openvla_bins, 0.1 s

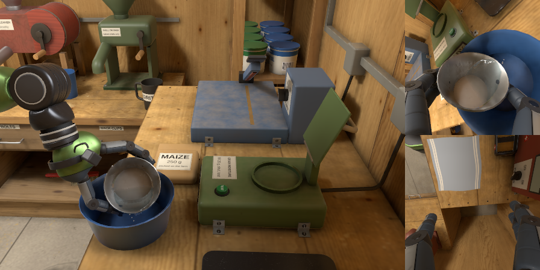R -79 421 -204, 1 87 50, 100 2 -5, 126, tips 0 -75 146, 12 74 147, -12 74 147. L -136 94 665, 71 50 49, -45 86 -23, 86, tips 0 53 145, 12 -54 147, -12 -49 146. Camera 1350, -1 -87 -49

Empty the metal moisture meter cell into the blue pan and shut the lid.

128 128 128 128 128 128 255 128 128 128 128 128 128 128 128 128 129 128 128 137 135 133 145 128 128 128 128 128 128 128 128 128
